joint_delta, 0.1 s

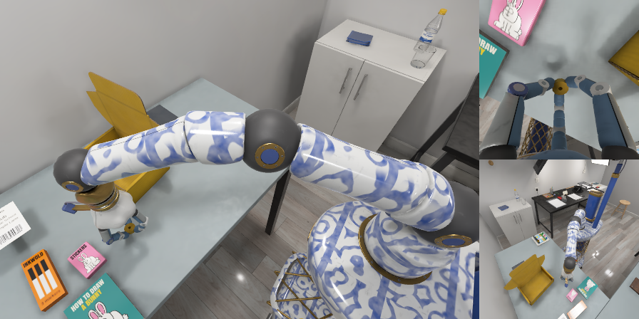R joints -20 65 21 47 -20 71 122, 616 299 54, -1 0 -100, 8 -100 0, 19, tips 0 -16 146, 17 10 146, -14 8 145. Torso joints 556. Base. Camera 257 358 651, 33 -53 -78, -84 -55 2

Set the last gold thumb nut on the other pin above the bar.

R505485502511501504489485t500519489i474486484m524486484 B500500500
